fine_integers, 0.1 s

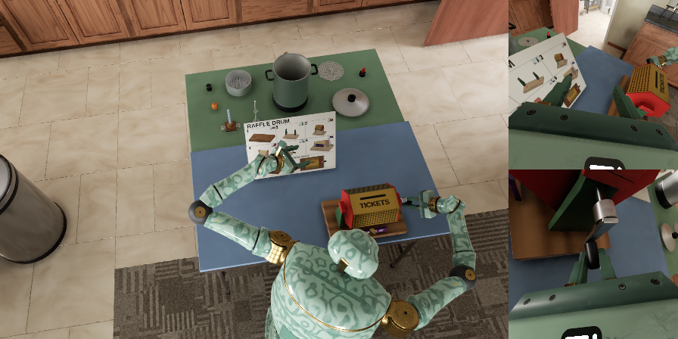R 662 -113 86, 3 73 -69, 61 53 59, 21. L 501 350 324, 81 -41 -42, -46 -89 -1, 76. Base. Camera -304 5 1758, 39 29 -87, 53 -84 -4
66183,-11289,8612,-8743,-25439,-11101,2067,50134,34997,32350,23897,-5930,15257,7580,0,0,0

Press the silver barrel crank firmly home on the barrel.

66080,-11417,8652,-8808,-25415,-10932,0,50135,34995,32350,23896,-5931,15257,7580,1,6,0
